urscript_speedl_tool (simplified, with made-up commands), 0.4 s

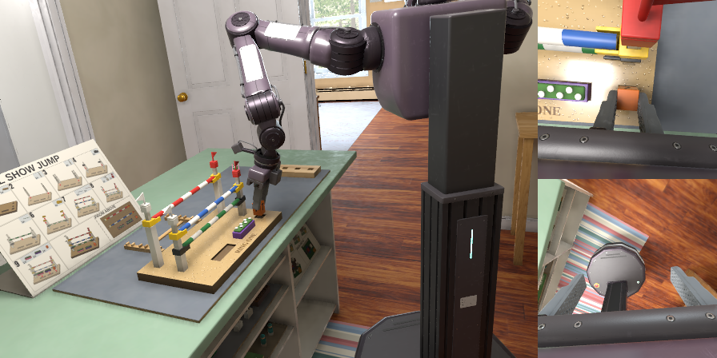R 486 280 1607, 0 100 0, 99 0 15, 110. L -83 487 1149, -27 96 13, 42 0 91, 25. Base. Camera 1379, -4 34 94, 99 11 0

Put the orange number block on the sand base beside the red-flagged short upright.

right: speedl(in_tool([0.000, 0.000, 0.000, 0.00, 0.00, 0.00]), a=5)
right: rq_move(0)
left: speedl(in_tool([-0.005, 0.000, 0.023, 0.00, 0.00, 0.00]), a=5)
left: rq_move(220)
set_base([0.000, 0.000, 0.000])
